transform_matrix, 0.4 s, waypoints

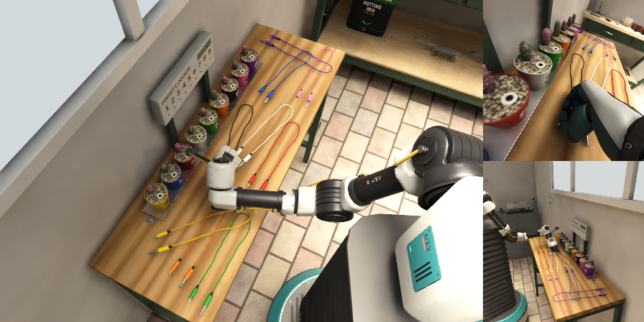R 490 -412 -4, 31 -13 -94, -38 -92 0, 0, tips 17 36 106, 18 58 108, 6 43 74, -10 40 66, -22 39 60. Base. Camera 363 194 1064, 4 -50 -86, -100 -6 -1
matrix: 0.868 -0.383 0.315 0.490 -0.360 -0.924 -0.131 -0.412 0.341 0.000 -0.940 -0.004; gripper: 0.000; thumb: 0.017 0.036 0.106; index: 0.018 0.058 0.108; middle: 0.006 0.043 0.074; ring: -0.010 0.040 0.066; little: -0.022 0.039 0.060
base: 0.000 0.000 0.000

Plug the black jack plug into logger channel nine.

matrix: 0.902 -0.271 0.335 0.492 -0.256 -0.963 -0.090 -0.416 0.347 -0.004 -0.938 0.025; gripper: 0.011; thumb: 0.018 0.028 0.107; index: 0.017 0.065 0.108; ring: -0.009 0.040 0.066; little: -0.021 0.039 0.060
